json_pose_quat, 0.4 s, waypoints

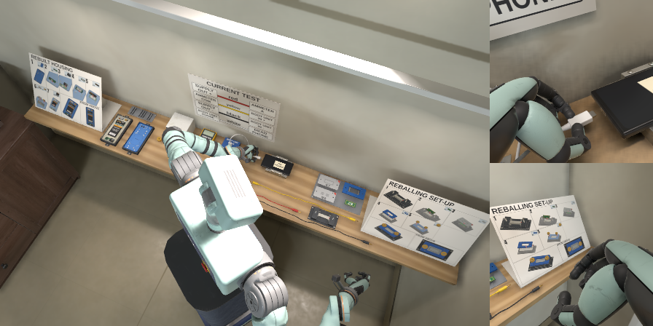R 346 -327 264, 39 57 -72, 85 -52 5, 10, tips 15 23 90, 15 56 92, 5 37 62. L 397 365 16, 35 -41 -84, -80 -60 -4, 3, tips 17 -28 90, 15 -49 91, 6 -38 53. Base. Camera -143 -327 1592, 27 39 -88, 84 -54 1
{"right": {"position": [0.346, -0.327, 0.264], "rotation": [0.161, -0.804, -0.465, -0.335], "gripper": 0.010, "thumb": [0.015, 0.023, 0.090], "index": [0.015, 0.056, 0.092], "middle": [0.005, 0.037, 0.062]}, "left": {"position": [0.397, 0.365, 0.016], "rotation": [0.109, 0.857, -0.433, 0.258], "gripper": 0.003, "thumb": [0.017, -0.028, 0.090], "index": [0.015, -0.049, 0.091], "middle": [0.006, -0.038, 0.053]}, "base": [0.000, 0.000, 0.000]}

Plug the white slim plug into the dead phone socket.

{"right": {"rotation": [0.160, -0.804, -0.465, -0.335], "gripper": 0.011, "thumb": [0.015, 0.022, 0.091]}, "left": {"position": [0.399, 0.362, 0.017], "rotation": [0.122, 0.837, -0.463, 0.265], "gripper": 0.001, "thumb": [0.017, -0.032, 0.088], "index": [0.016, -0.046, 0.089], "middle": [0.006, -0.038, 0.054]}}
